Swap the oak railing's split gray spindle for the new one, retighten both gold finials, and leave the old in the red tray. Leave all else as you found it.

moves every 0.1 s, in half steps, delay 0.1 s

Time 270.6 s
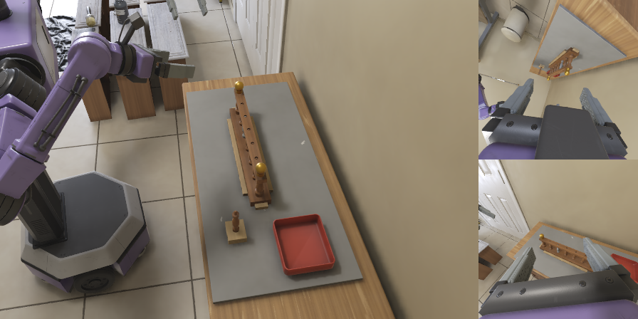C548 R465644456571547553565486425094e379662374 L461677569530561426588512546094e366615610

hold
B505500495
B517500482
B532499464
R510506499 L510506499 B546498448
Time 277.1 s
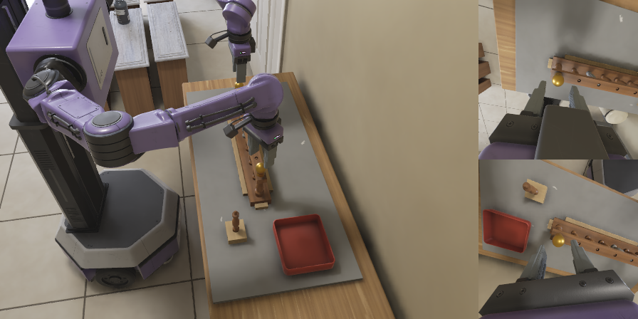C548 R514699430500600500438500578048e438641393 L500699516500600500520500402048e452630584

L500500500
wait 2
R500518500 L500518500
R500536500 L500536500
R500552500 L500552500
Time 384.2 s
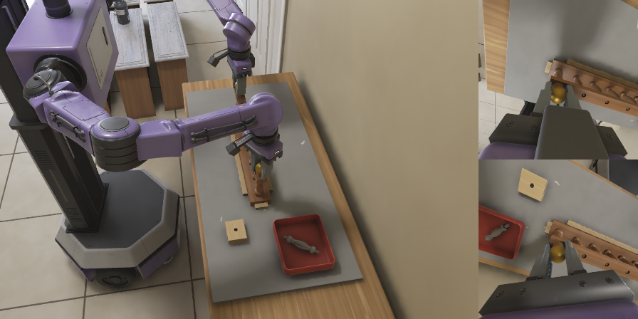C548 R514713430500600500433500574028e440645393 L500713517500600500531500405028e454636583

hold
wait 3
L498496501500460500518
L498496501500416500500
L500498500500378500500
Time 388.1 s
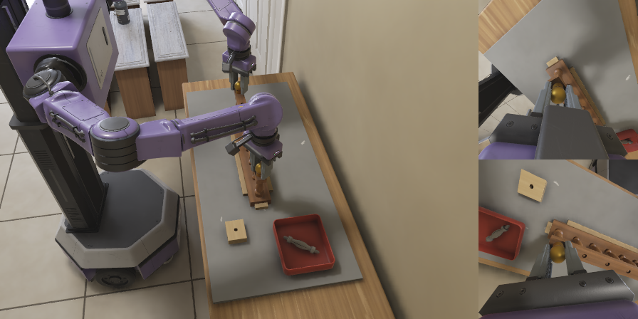C548 R514713430500600500434500575028e440645393 L500712517500600500576500435029e454637584

L500500500500568500500
hold
hold
hold
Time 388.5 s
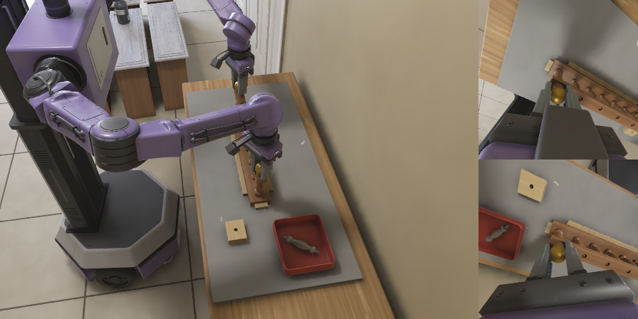C548 R514713430500600500434500575028e440645393 L501712517500600500547500412028e454637584

hold
L498500501500516500500
L498500501500528500500
L498500501500534500500
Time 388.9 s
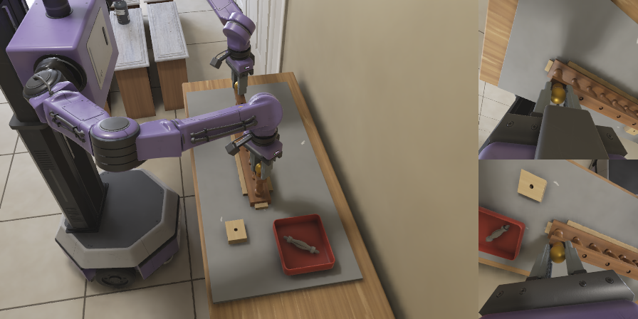C548 R514713430500600500434500575028e440645393 L501712517500600500546500411028e454636584

L498500501500532500500
L498500501500522500500
hold
hold
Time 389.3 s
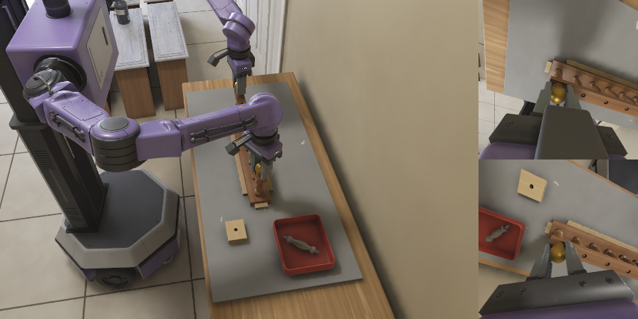C548 R514713430500600500434500575028e440645393 L500712516500600500531500405028e454636584

hold
hold
R500498500500500500538 L500500500500502500538
hold
hold
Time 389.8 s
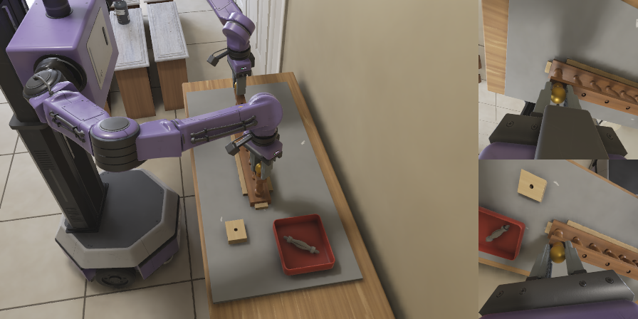C548 R514713430500600500434500575028e440645393 L500712516500600500529500404028e454636584

L500498500
R501486502 L500484500
R500462500 L500460500
R496434500499496496500 L496434500501496497500
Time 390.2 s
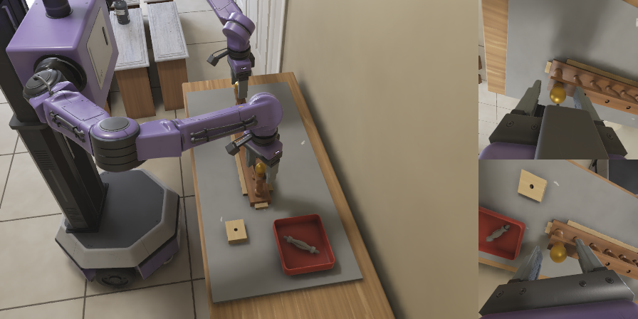C548 R514712430500600500434500575066e440645393 L500712516500600500529500404066e454636584

R487416499499490492500 L487416499499490492500
R475418496499482485500 L475418496499482485500
R468434495499474479500 L466434495499474479500
R462454495499468475500 L462454495499468475500
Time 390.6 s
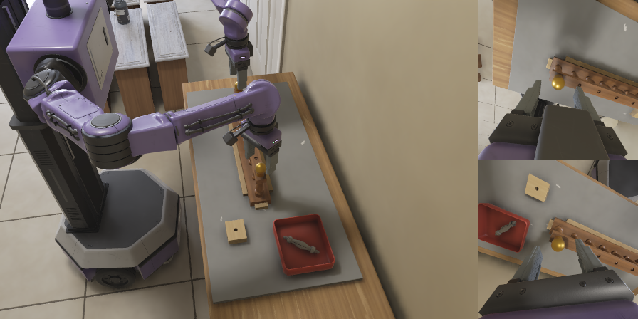C548 R513701430503600500431502572066e436641391 L499701516504600499532498405066e452630585

R459468494498466473500 L461468493498466473500
R459476494498464473500 L461476493498464473500
R459478494498464473500 L459478494498464473500
R460478496498464473500 L457478494498464473500
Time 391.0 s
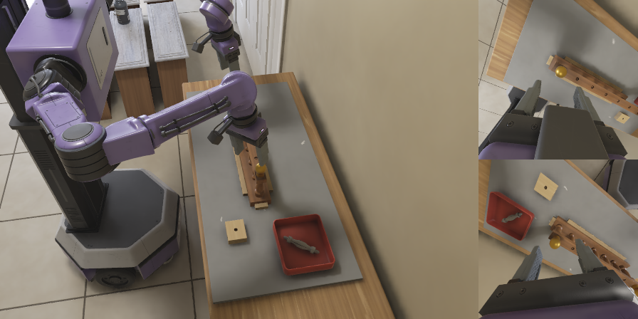C548 R507695429517598501420514559066e426641384 L493695515518598501548492413066e448625589

R460478496498466473500 L457478494498466471500
R464480496498472477500 L466482495498472477500
R478488498499482485500 L478488498499482485500
R489494500
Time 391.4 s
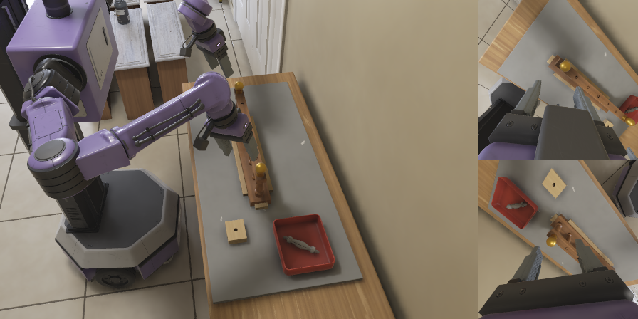C548 R500692428531595504414526543066e415645377 L487692514532595504561483423066e445620590

R498498501499496498500 L498498501499496498500
hold
hold
hold
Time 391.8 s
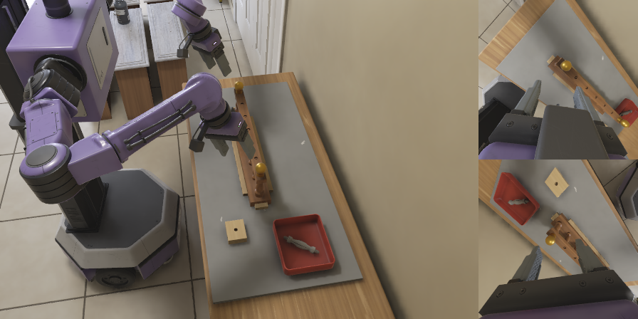C548 R499691428534594505413529540066e413646376 L486691514534594505564481426066e444619590

hold
hold
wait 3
L500502500
hold
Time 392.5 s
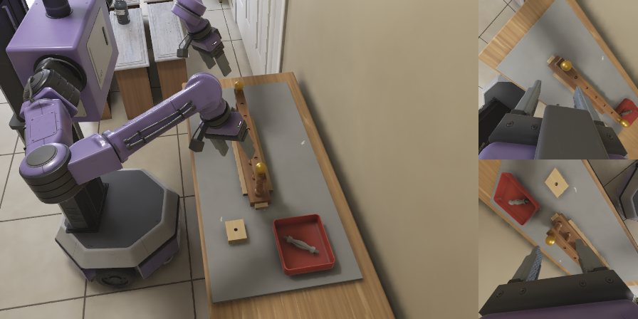C548 R499691428534594505413529540066e413646376 L486691514534594505564481426066e444619590

hold
hold
hold
hold
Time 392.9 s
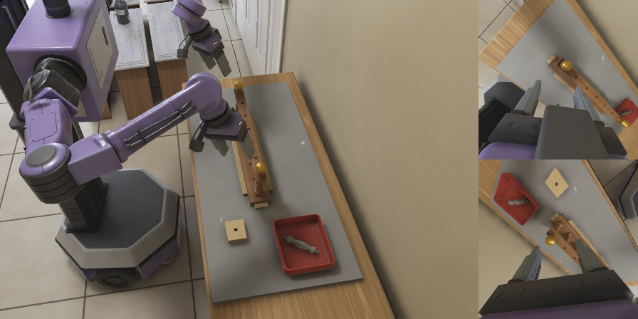C548 R499691428534594505413529540066e413646376 L486691514534594505564481426066e444619590

hold
hold
hold
hold
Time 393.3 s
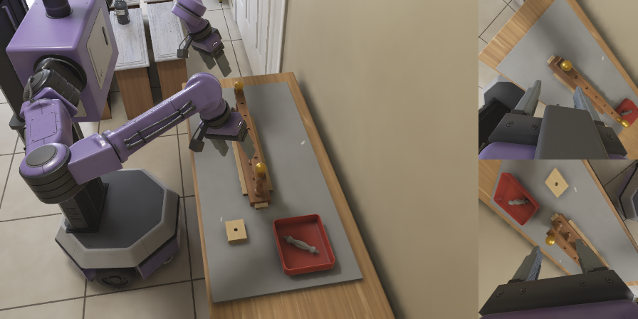C548 R499691428534594505413529540066e413646376 L486691514534594505564481426066e444619590

done
